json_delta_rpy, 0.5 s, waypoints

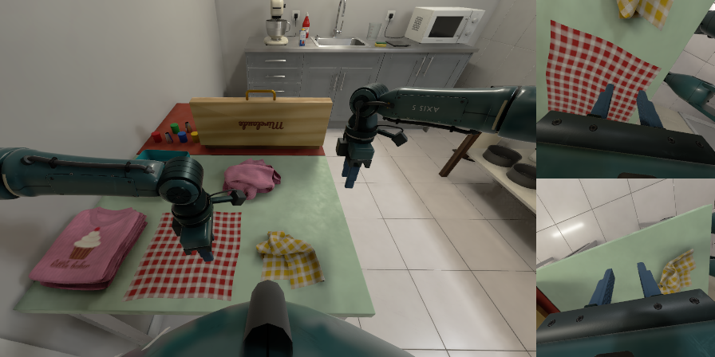R 527 -218 963, -9 -2 -100, -99 12 9, 39. L 353 135 912, 0 -1 -100, -99 -16 0, 40. Base. Head 0 43. Camera 112 -1 1349, 73 0 -68, 0 -100 0

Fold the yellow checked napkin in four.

{"right": {"position": {"x": -61.1, "y": 36.4, "z": -9.5}, "rotation": {"roll": 1.4, "pitch": -1.0, "yaw": 31.3}}, "left": {"position": {"x": 0.2, "y": -0.1, "z": 0.1}, "rotation": {"roll": 0.1, "pitch": 0.0, "yaw": 0.2}}}
